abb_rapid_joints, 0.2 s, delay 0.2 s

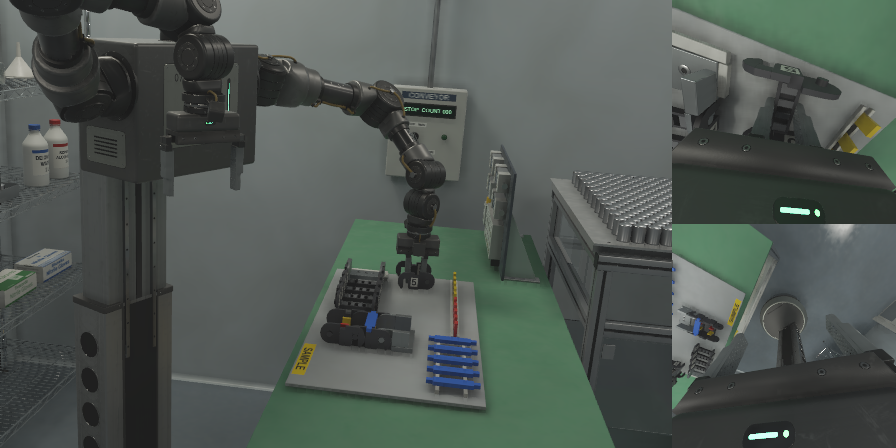R joints 131 41 -110 135 -74 27 -158, 390 -260 408, 0 0 -100, -33 -94 0, 110. L joints 67 73 -112 87 -46 -4 47, 357 587 25, 0 0 -100, 83 55 0, 27. Torso joints 931. Base. Camera 1267 -1162 687, -54 80 -26, 82 57 6
T_ROB_R: MoveAbsJ [131.1,41.2,-109.9,135.0,-74.0,26.9,-158.2], vmax, fine, tool0;
T_ROB_R: g_MoveTo 110.0;
T_ROB_L: MoveAbsJ [67.2,73.4,-111.6,87.4,-46.2,-4.5,47.1], vmax, fine, tool0;
T_ROB_L: g_MoveTo 27.0;
Set_torso [930.8];
Set_base [0.0,0.0,0.0];

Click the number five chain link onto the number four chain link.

T_ROB_R: MoveAbsJ [131.1,41.3,-109.9,135.2,-74.0,26.8,-158.2], vmax, fine, tool0;
T_ROB_L: MoveAbsJ [71.9,77.2,-109.2,92.7,-53.2,-5.5,47.7], vmax, fine, tool0;
T_ROB_L: g_MoveTo 0.0;
